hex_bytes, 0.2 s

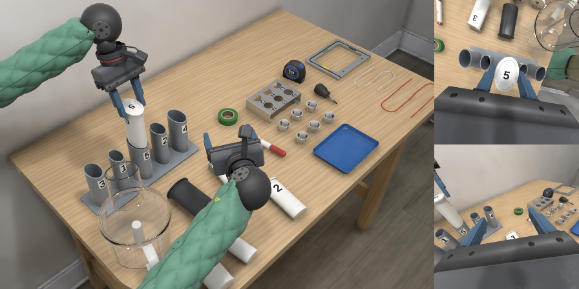R 26 763 782, -18 22 96, 97 -9 20, 90. L -204 739 852, 22 96 -20, -70 1 -72, 47. Camera 982, 0 71 70, 100 0 0

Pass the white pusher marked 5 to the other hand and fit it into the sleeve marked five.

8037F98088008008002F67DA7FE8568008008009CB
